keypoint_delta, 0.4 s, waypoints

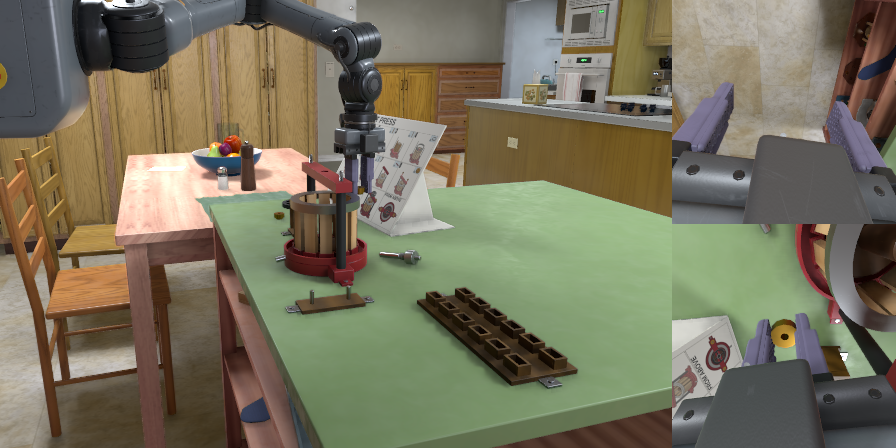R 48 250 1186, 0 100 0, -87 -1 -49, 24. L -702 83 1336, 0 100 0, 99 0 16, 94. Base. Camera 380, 0 27 96, 100 0 0

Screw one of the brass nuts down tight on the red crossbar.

R484412375476499494525499507 L500500500 B500500500
